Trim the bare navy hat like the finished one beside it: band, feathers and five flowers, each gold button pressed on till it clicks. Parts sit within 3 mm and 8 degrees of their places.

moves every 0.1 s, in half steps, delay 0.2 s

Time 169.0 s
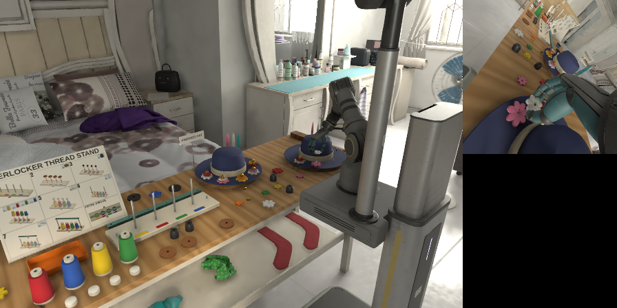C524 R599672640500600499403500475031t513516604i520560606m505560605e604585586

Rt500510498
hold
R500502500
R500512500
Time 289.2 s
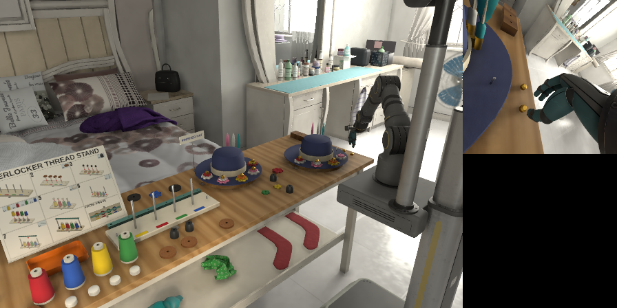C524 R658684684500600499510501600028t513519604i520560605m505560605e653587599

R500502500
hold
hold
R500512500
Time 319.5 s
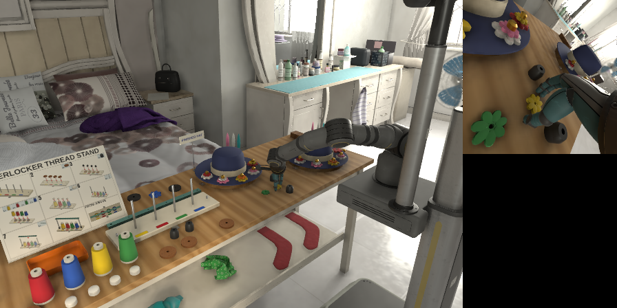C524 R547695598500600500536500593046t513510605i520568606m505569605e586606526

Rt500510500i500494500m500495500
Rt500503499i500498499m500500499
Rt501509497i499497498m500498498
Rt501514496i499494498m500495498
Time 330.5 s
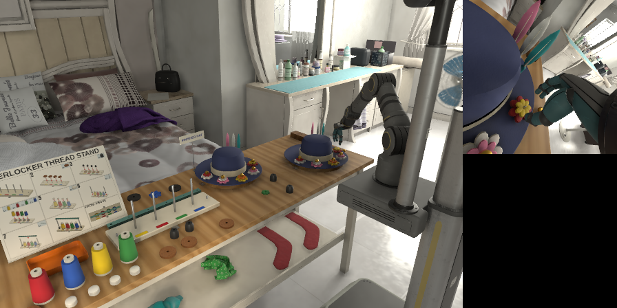C524 R637677683500600500489500599040t513513604i520565605m506565605e646581595

R565502568502528501500i500499500m500499500
R569526571502530501500t500507499i500497500m500497499
R563546563502526501500t500500501i500499500m500499500
R542556542500518500500t500505500i500497500m500497500
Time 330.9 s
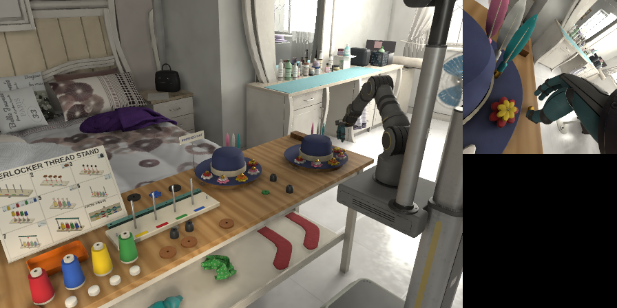C524 R645676691500600500501500600030t513519604i520561605m506561605e645587599

R524552524t500498500i500501500m500500501
R509536511i500501500
R503520505i500501500m500501500
R501508502502502501500
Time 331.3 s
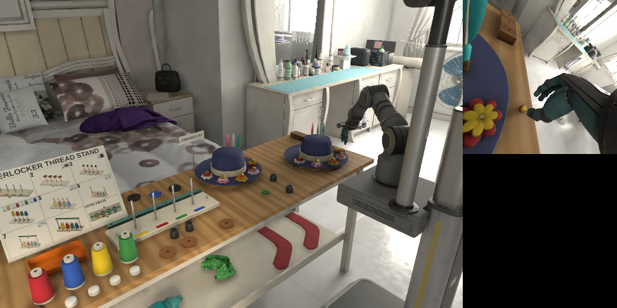C524 R651685697500600499509501600028t513519604i520560605m506560605e646597604

R500502500
hold
hold
R501514498
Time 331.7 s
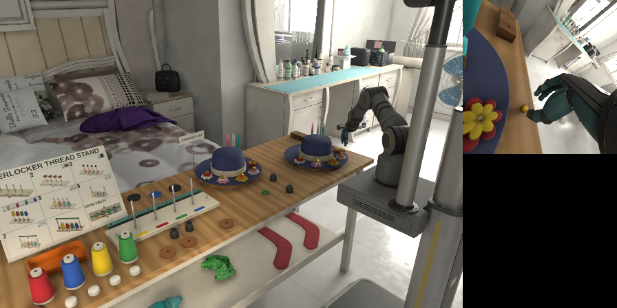C524 R651685697499600500510500600029t513519604i520560605m506560605e646597604

R501528498
R501542498
R500548500
R500544500
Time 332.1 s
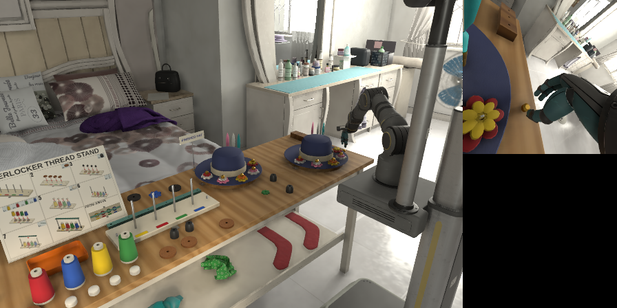C524 R651689697500600500510500600029t513519604i520560605m506560605e646599605

R500534500
R501522498
R500510500
hold
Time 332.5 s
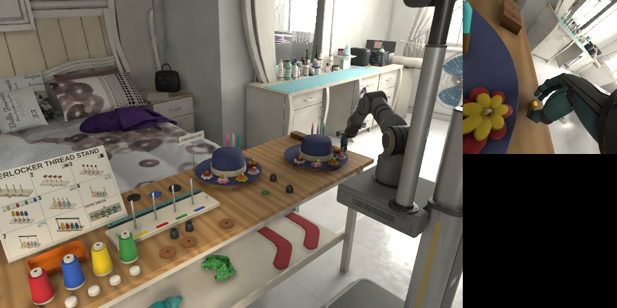C524 R651695697499600500510500600029t513519604i520560605m506560605e646603606

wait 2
Rt500504500i500496500m500496500
hold
Rt500504500i500496500m500495500
Rt500504500i500495500m500495500
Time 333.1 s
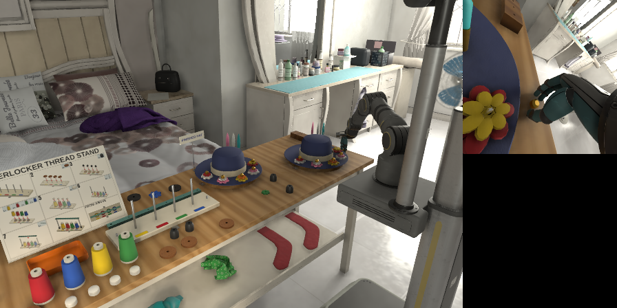C524 R651695697499600500510500600024t513521604i520558605m506557605e646604606

Rm500495500
Rt500504500i500495500m500495500
Ri500495500m500495500
Rt500504500i500495500m500495500
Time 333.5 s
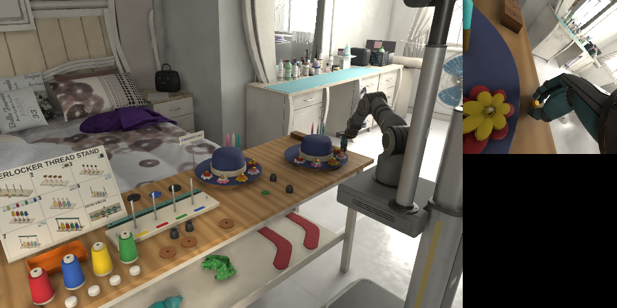C524 R651695697499600500510500600016t513524604i520553605m506552605e646604606

Rt500499500i500495500m499500500
Ri500494500m500501500
Rt500505499i499498499m500498499
Rt501511497i499497498m500495498
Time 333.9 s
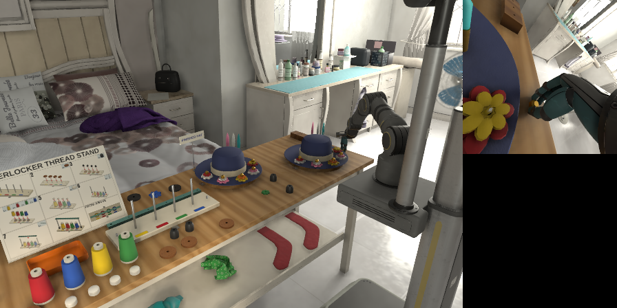C524 R651695697499600500510500600013t513523605i521548606m505550605e646604606

Rt502516495i499496497m499492497
Ri499495498
Rt501513496i499494498
hold
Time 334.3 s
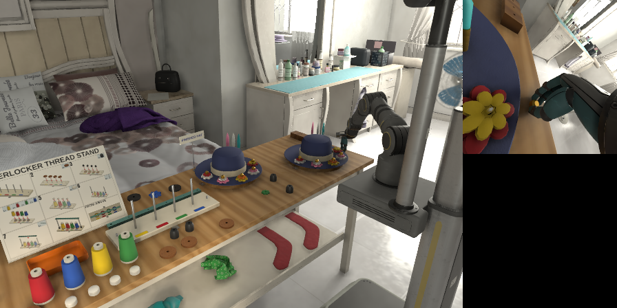C524 R651695697499600500510500600009t513526604i520549605m505548605e646604606

hold
R498482499
R497462497
R488434490501500498500
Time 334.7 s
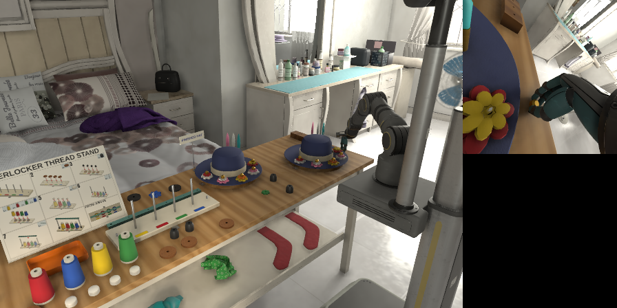C524 R651695697499600500510500600009t513526604i520548605m504548605e646603606

R479414479
R459408463
R445412448
R433426438
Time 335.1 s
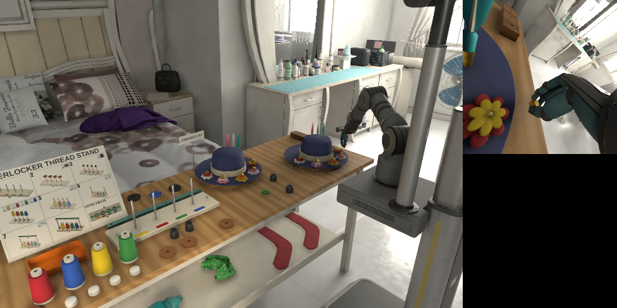C524 R648684694500600501510499600009t513526604i520548605m504548605e643594603

R435444437
R445470448
R460494461
R475504478
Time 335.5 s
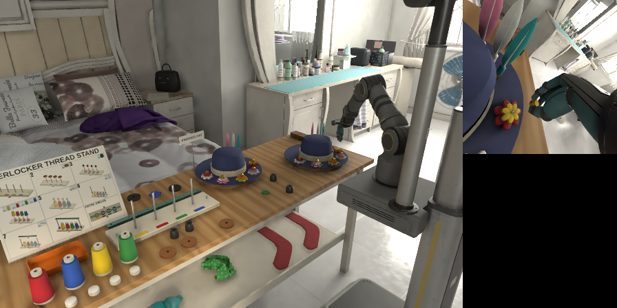C524 R639674685500600501510499600009t513526604i520548605m504548605e636582595

hold
R495502496
hold
hold
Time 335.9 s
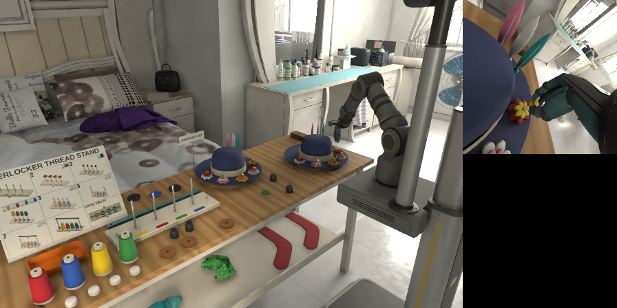C524 R636674682500600501510499600009t513526604i520548605m504548605e633581593

hold
R502514501
R504528501
R504534501
R504532501t499512496
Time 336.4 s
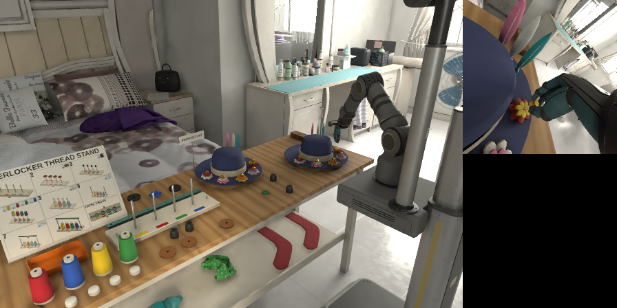C524 R636677682500600500510500600009t513526604i520548605m504548605e633582594

R502522501
hold
R500504500
hold
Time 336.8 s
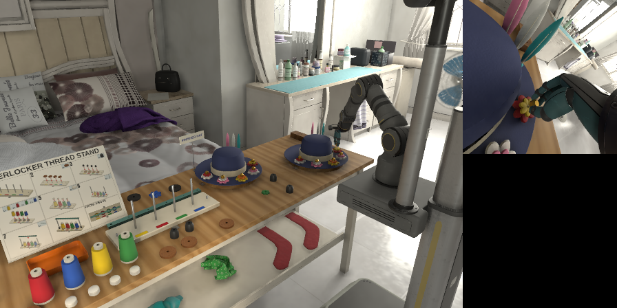C524 R636680682500600500510500600009t512526604i520548605m504548605e634584595

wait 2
R498500499
R498502499t502512497i498493498
R498504499
R498506499
R498508499
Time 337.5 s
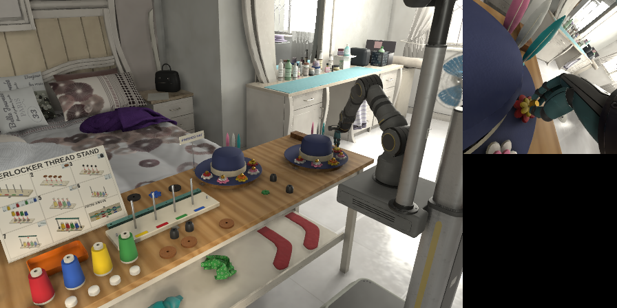C524 R636681682500600500510500600009t512526604i520548605m504548605e634584595

R500508500
R500508500
R500508500
R500508500
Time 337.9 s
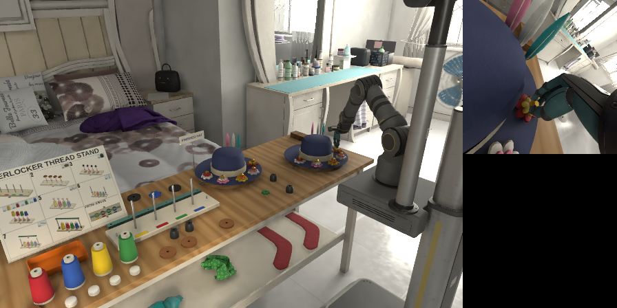C524 R636682682500600500510500600009t512526604i520548605m504548605e633585596

R500508500
hold
hold
hold
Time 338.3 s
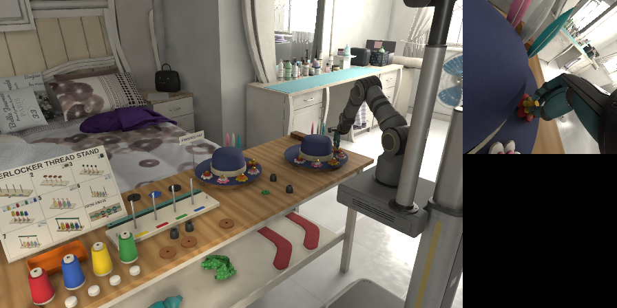C524 R636683682500600500510499600009t512526604i520548605m504548605e633585596

Rt500506498i499497498m500497498
Rt500499500i500499500m500499500
Ri500501500m500501500
Rt500499500i500502500m500502500
Rt500498500i500502500m500502500
Rt500497500i500503500m500503500
Rt500496500i500507500m500507500
Rt500498500i500508500
Rt501500500i500507500m501504500
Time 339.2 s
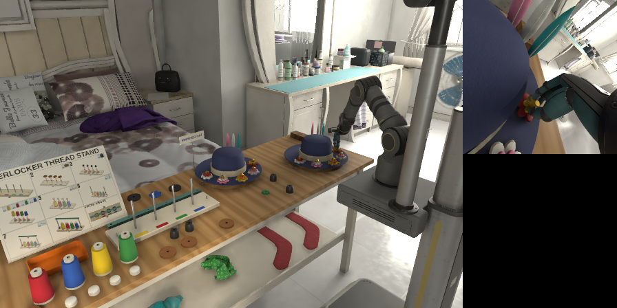C524 R636683682500600500510500600016t512523604i520552605m504552605e633585596

Ri500503500
R500496500i500499500
R500492500
R500482500i500498500
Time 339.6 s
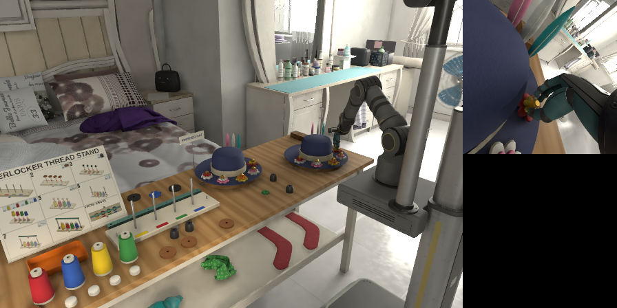C524 R636683682500600500510500600023t513522604i520559605m505557605e633585596

R500470500
R500458500
R500454500
R500458500
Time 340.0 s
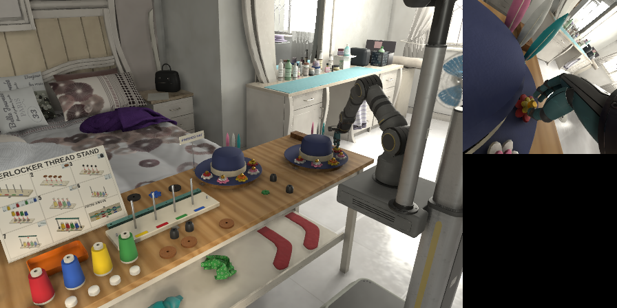C524 R636680682500600500510499600022t513522604i520557605m505557605e634583595

hold
R500486500
hold
hold
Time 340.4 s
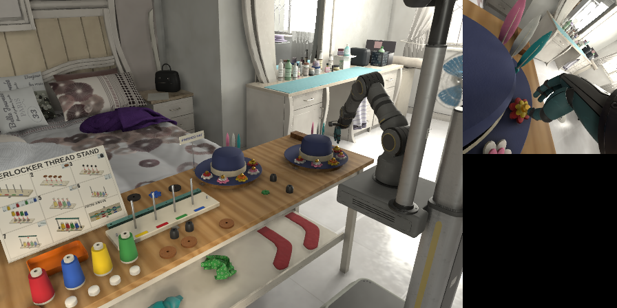C524 R636675682500600500510500600022t513522604i520557605m505557605e634581593

hold
Rt503502500i500504500
Rt523513498i501519500m500511503
Rt539529487i502540493m500535502
Rt539543474i502553482m499559490
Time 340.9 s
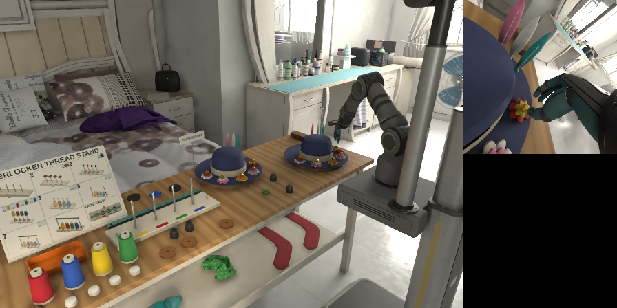C524 R636675682500600500510500600025t526528604i521568606m505563607e634581593

Rt519549464i501544477m498556480
Rt496542468i500521485m498535482
Rt491524480i500507493m499514489
Rt493508495i499502498m500502498
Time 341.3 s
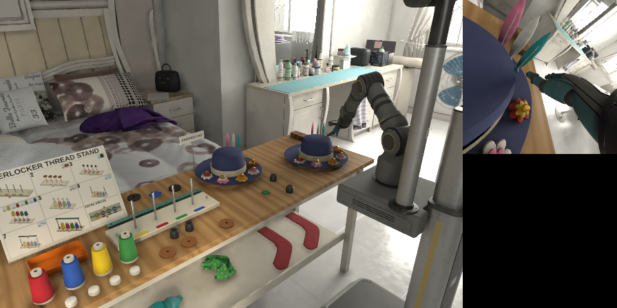C524 R636675682500600500510500600030t558576570i522615588m504622593e634581593

Rt498495505i495486511m499481511
Rt494482511i492457520m499442513
Rt485471510i494434517m501419486
Rt474463501i497442506m502434464
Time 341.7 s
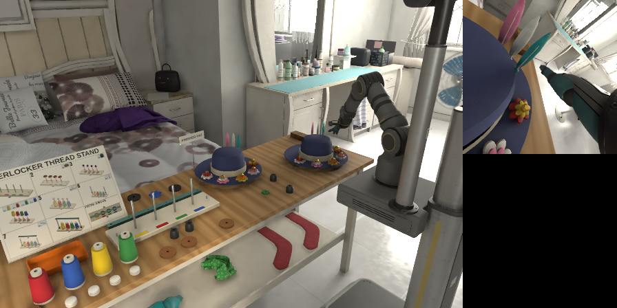C524 R636675682500600500510500600000t547575572i515588604m503586605e634581593

Rt475469495m503468463
Rt482479494
Rt491489496i500497499m500497493
Rt496497497i501497499m500500495
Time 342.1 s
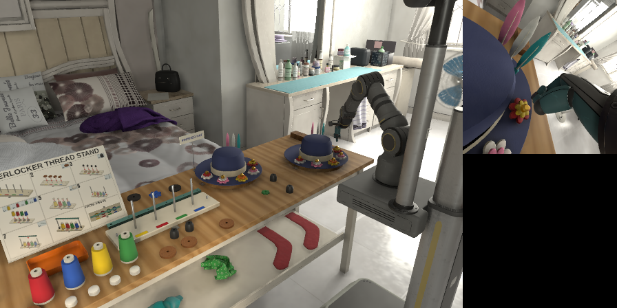C524 R636675682500600500510500600000t521540571i514544606m505537566e634581593

R500496500502500501500t498499498
R501488498508500502500
R501482496518500503500t499500499
R502484494526500504500
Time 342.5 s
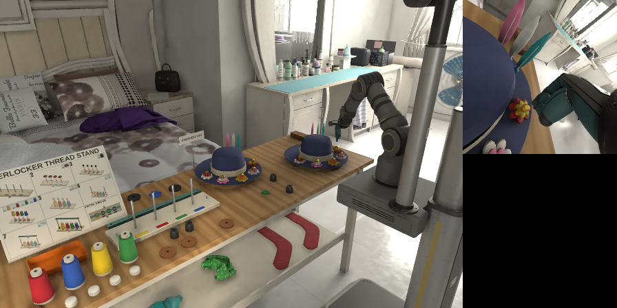C524 R636674682500600501510499600000t518537569i515540604m505537562e634580593

R500490492534500504500
R498496491541502504500t500500499
R501508490541502504500e521494500
R498518491538502505500
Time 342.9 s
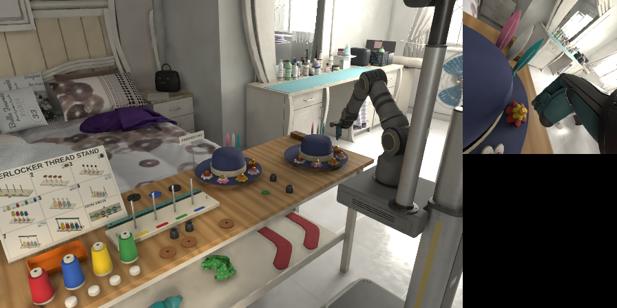C524 R636672681498598517510483598000t518537568i515539604m505537562e636577590

R500530492532502505500
R500538494522502502500
R499534496514502502500
R501524498
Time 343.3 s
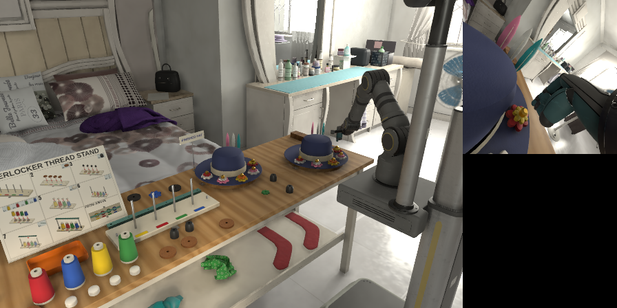C524 R636676681496594535512466593000t518537567i515539604m505537562e638579592

hold
hold
hold
hold
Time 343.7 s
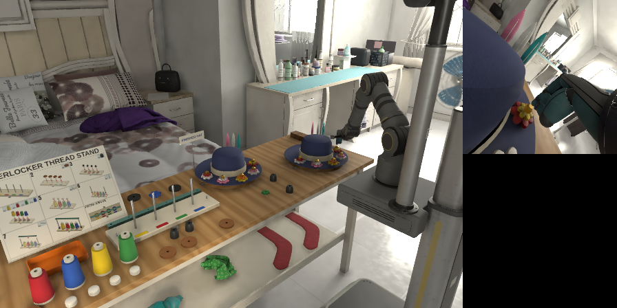C524 R636679681496593538513463592000t518537567i515539604m505537562e638581594

hold
R500504500
R500506500
R500510500
R500512500
R500514500
